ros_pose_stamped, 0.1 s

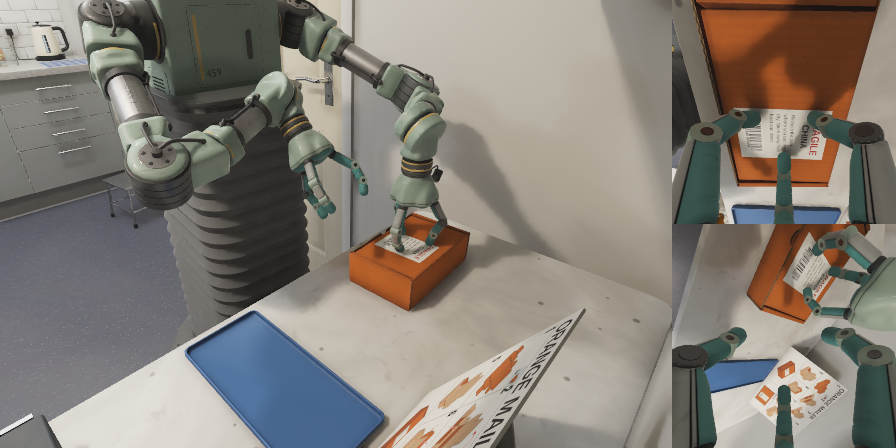R 451 18 185, 64 9 -77, 76 12 64, 95, tips 0 -55 147, 48 27 147, -48 28 147. L 531 151 87, 1 0 -100, 78 62 1, 61, tips 0 38 147, 33 -19 147, -34 -19 147. Base. Camera 993 -443 538, -67 56 -49, 65 76 -1
right_pose: {position: {x: 0.4506, y: 0.0180, z: 0.1854}, orientation: {x: 0.613, y: 0.712, z: 0.259, w: 0.224}}
right_gripper: {position: 0.0948}
right_thumb: {thumb_x: 0.0000, thumb_y: -0.0554, thumb_z: 0.1471}
right_index: {index_x: 0.0481, index_y: 0.0274, index_z: 0.1470}
right_middle: {middle_x: -0.0478, middle_y: 0.0279, middle_z: 0.1469}
left_pose: {position: {x: 0.5313, y: 0.1513, z: 0.0873}, orientation: {x: 0.433, y: 0.901, z: 0.003, w: 0.002}}
left_gripper: {position: 0.0611}
left_thumb: {thumb_x: 0.0000, thumb_y: 0.0383, thumb_z: 0.1467}
left_index: {index_x: 0.0332, index_y: -0.0191, index_z: 0.1466}
left_middle: {middle_x: -0.0338, middle_y: -0.0194, middle_z: 0.1467}
base: {forward: 0.0000, left: 0.0000, turn_left: 0.000}

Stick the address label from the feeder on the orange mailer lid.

right_pose: {position: {x: 0.4503, y: 0.0180, z: 0.1854}, orientation: {x: 0.613, y: 0.712, z: 0.259, w: 0.224}}
right_gripper: {position: 0.0955}
right_thumb: {thumb_x: 0.0000, thumb_y: -0.0557, thumb_z: 0.1471}
right_index: {index_x: 0.0485, index_y: 0.0275, index_z: 0.1470}
right_middle: {middle_x: -0.0481, middle_y: 0.0281, middle_z: 0.1469}
left_pose: {position: {x: 0.5300, y: 0.1507, z: 0.0875}, orientation: {x: 0.434, y: 0.901, z: 0.001, w: 0.001}}
left_gripper: {position: 0.0613}
left_thumb: {thumb_x: 0.0000, thumb_y: 0.0393, thumb_z: 0.1471}
left_index: {index_x: 0.0325, index_y: -0.0189, index_z: 0.1465}
left_middle: {middle_x: -0.0336, middle_y: -0.0190, middle_z: 0.1467}
